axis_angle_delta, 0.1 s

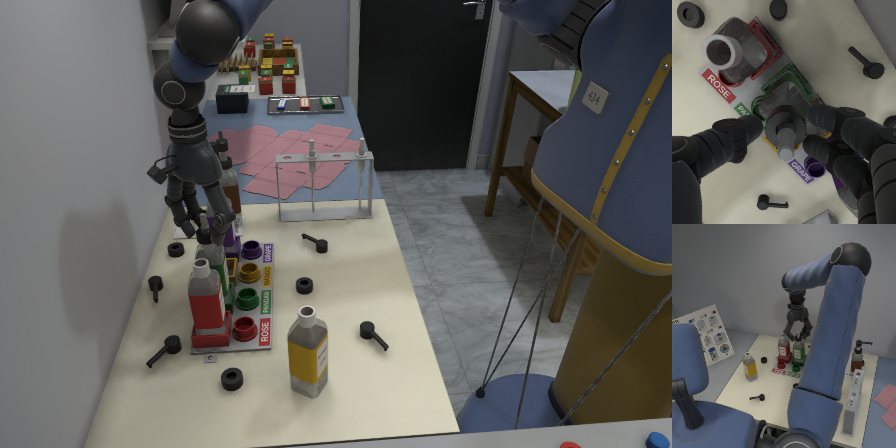R 872 -115 193, -1 2 -100, 59 -81 -3, 37, tips 0 -30 177, 15 29 178, -15 29 178. Base. Camera 848 684 710, -22 -80 -55, -96 26 0

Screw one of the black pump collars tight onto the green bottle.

position: 0.1 0.0 0.0; rotation: -0.13 -0.64 -0.76 0.7; gripper: 2.4; thumb: 0.0 0.8 0.0; index: 0.0 -0.7 0.0; middle: 0.0 -0.6 0.0
base: 0.0 0.0 0.0
